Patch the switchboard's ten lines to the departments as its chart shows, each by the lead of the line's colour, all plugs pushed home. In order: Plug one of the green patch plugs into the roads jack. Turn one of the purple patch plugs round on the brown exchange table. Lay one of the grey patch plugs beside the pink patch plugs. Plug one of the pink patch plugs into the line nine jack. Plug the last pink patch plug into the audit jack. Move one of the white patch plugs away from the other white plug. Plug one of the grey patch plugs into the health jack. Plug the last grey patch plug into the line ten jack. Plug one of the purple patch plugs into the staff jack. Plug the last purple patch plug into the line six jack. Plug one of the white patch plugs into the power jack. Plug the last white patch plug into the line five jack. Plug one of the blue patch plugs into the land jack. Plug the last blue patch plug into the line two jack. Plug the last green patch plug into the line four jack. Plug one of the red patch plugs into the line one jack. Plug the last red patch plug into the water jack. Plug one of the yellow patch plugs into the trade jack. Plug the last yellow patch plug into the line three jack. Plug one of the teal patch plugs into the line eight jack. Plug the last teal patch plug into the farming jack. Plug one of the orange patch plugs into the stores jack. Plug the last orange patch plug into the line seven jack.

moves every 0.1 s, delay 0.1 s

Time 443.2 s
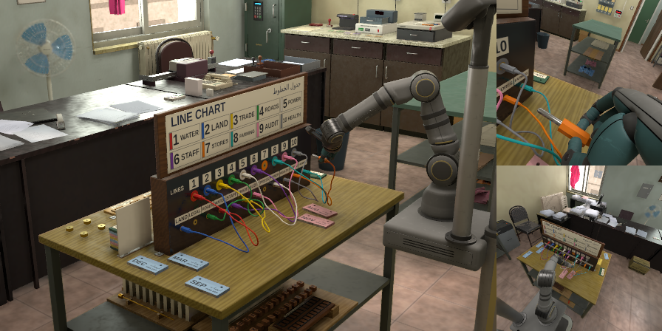C519 R556688805462587532564499577002t514529589i515549591m505537553e628613761

R441511502498494498500
R443516508498495498500
R447519514498496498500
R453518517498497498500
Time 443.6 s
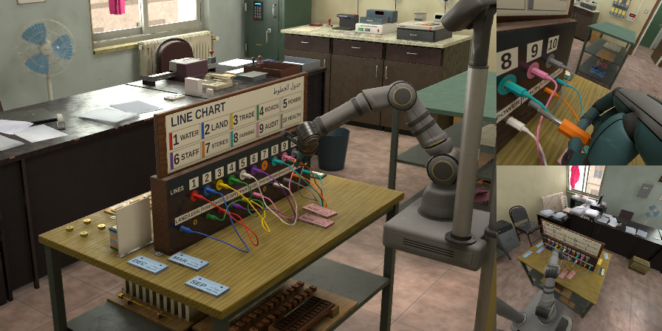C519 R535693806463589527559500581002t514529589i515549591m505537553e611623767

R461515518
R471510515499499500500
R482506511
R491502508
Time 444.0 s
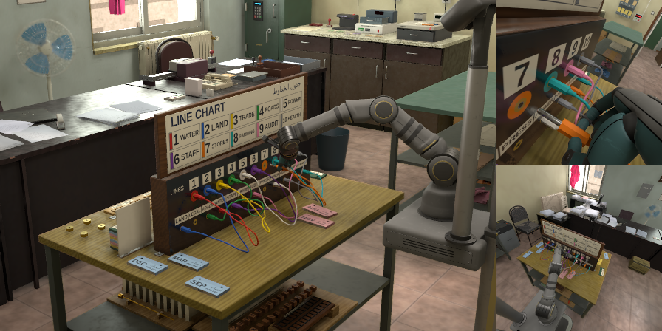C519 R523697811464590525558500582002t514529589i515549591m505537553e602634770

hold
hold
hold
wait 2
R499500500498502496500
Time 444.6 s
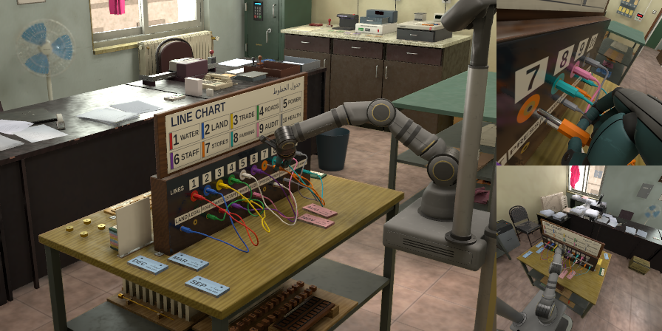C519 R522698812464590525558500582002t514529589i515549591m505537553e601635770

R497501500495503493500t504523485i506476479m500501499
R496501501495503493500
R497500503
R497500504
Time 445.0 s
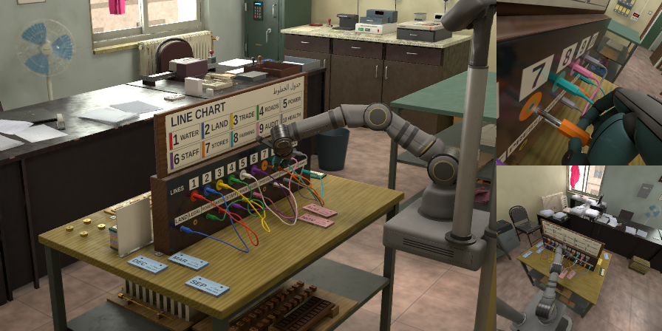C519 R521698812471593522560500580002t514529590i515549591m505538553e598640771

R495499504
R493500506
R492499507
R493500507
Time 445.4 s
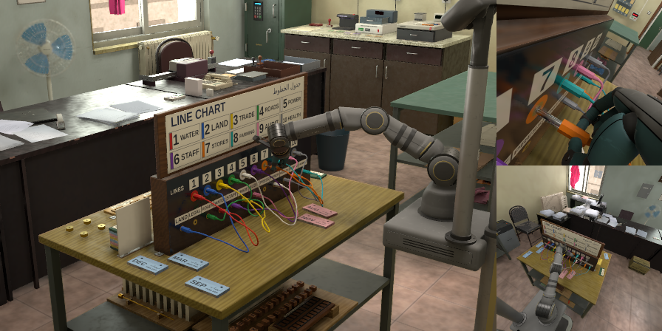C519 R520698813471593522560500580002t514529590i515549591m505538552e596643771

R493499506
R494500506501500501500
R493499507
R491500507
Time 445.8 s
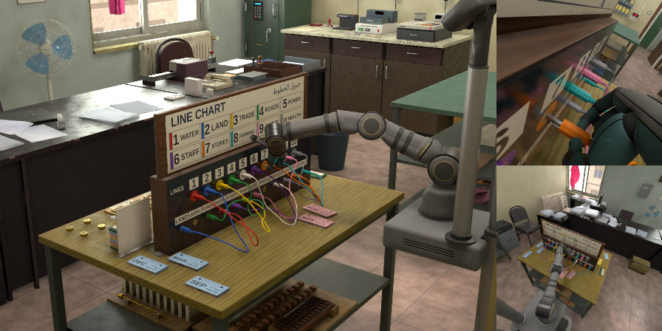C519 R517698815471593523561500580002t513529589i515549591m505538552e594647771

R490499507
R490499508501499501500
R489500509
R490500509501499501500
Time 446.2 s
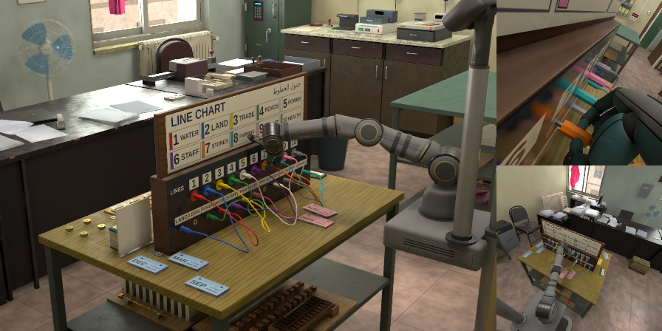C519 R515698817470593523561500580002t513529589i515549591m505538552e591653770

R491500507
R493500507t506523483i506477480
hold
R495500505500499501500
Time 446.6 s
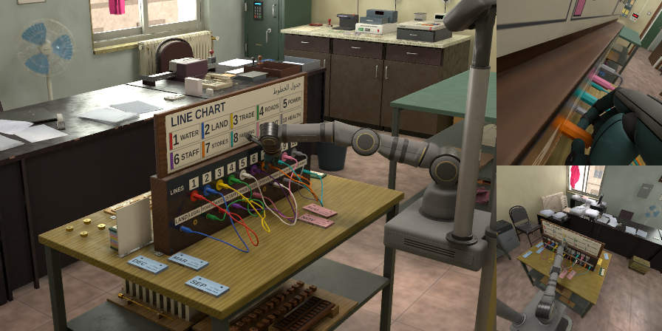C519 R513698818470592524561500579002t510530588i515550591m505538552e589660769

R496500505
hold
hold
hold
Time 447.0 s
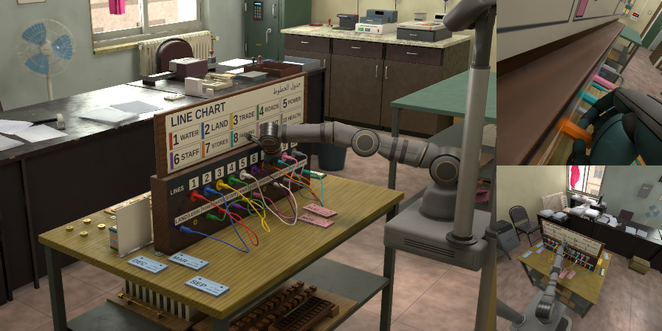C519 R513698818469592524561500579002t510530588i515550591m505538552e589659769

R499500502t506518490i504480486
R503500499t502506497i501492496
R505500499t500499500i500499500
R504499498t500499500i500501500
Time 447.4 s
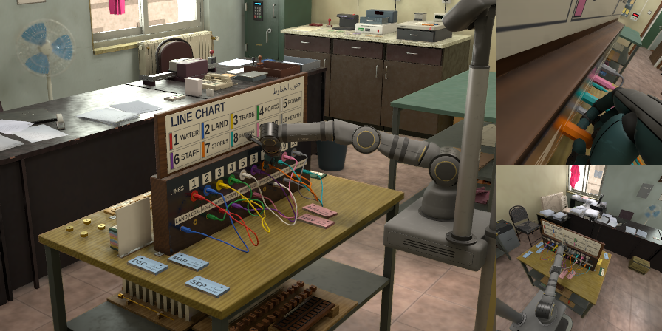C519 R513698818469592524560500580003t511529588i515550592m505538552e591653770

R506497497t499498500i500501500
R508493495t499498499i500502499
R513487492500500501500t499495500i499505499m500500501
R518482488501500501500t501488501i499511499m500499505
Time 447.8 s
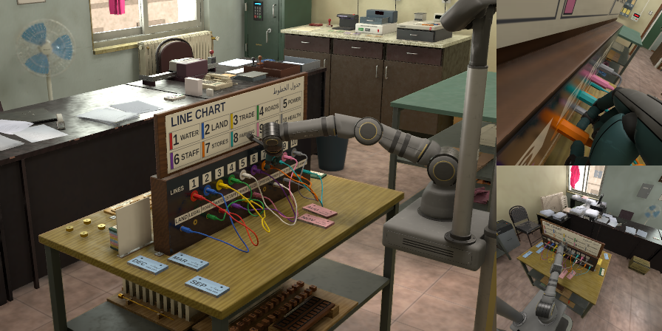C519 R515697817469592523560500580007t510526588i515553592m505538552e594647771

R524476485503500503500t502485503i498515500
R529472482504501504500t502488502m500500505
R535470480504501505500m500500505
R539471479504501505500
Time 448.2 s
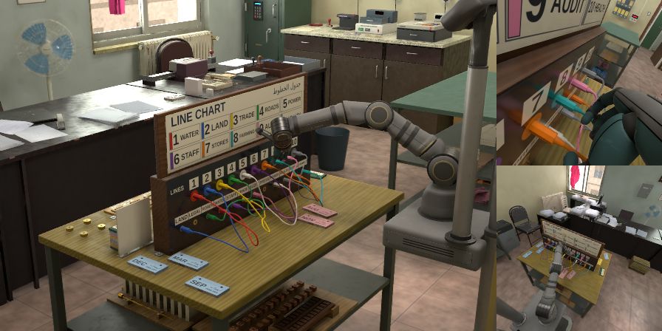C519 R523688811465590527560499580028t512512591i513567591m505537558e604630769

R544473478503501504500t501499500m500499504
R547476478502500503500
R550478478
R550481478
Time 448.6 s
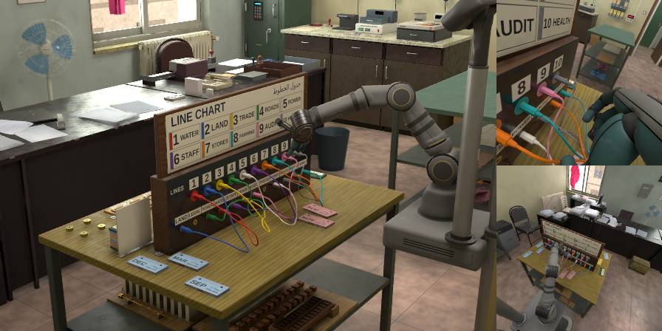C519 R539679803460586531560500580029t512511591i513568591m505536562e621616763

R546483480
R540486483
R530489488
R521493492
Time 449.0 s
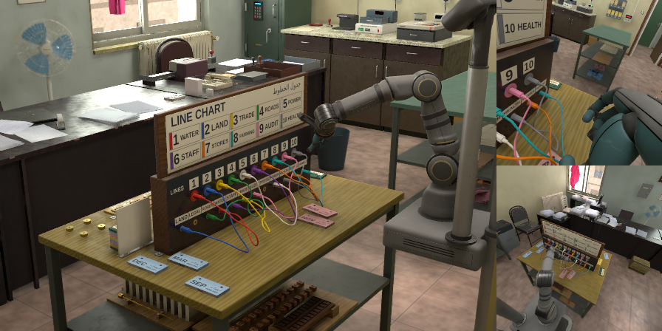C519 R555673796460586531560500580029t513510591i513568591m505536562e635610756

R511496496
hold
hold
hold
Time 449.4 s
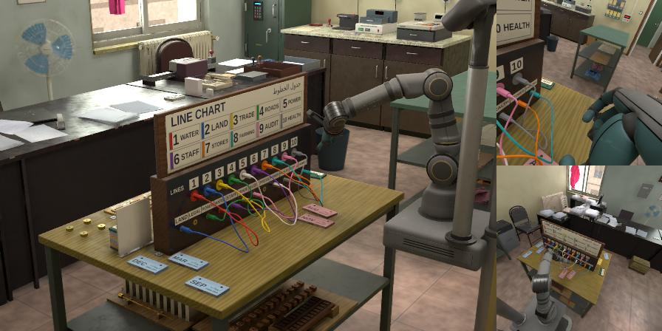C519 R559671794460587531560500580029t513510591i513568591m505536562e638609755

hold
hold
hold
hold
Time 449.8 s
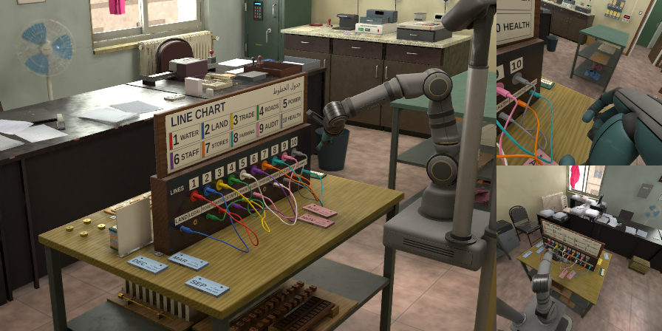C519 R559671794460587530561500580029t513510591i513568591m505536562e638609755

hold
hold
hold
hold
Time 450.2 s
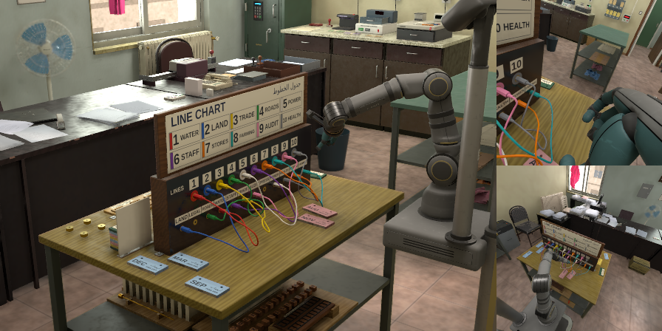C519 R559671794460587530561500580029t513510591i513568591m505536562e638609755

done
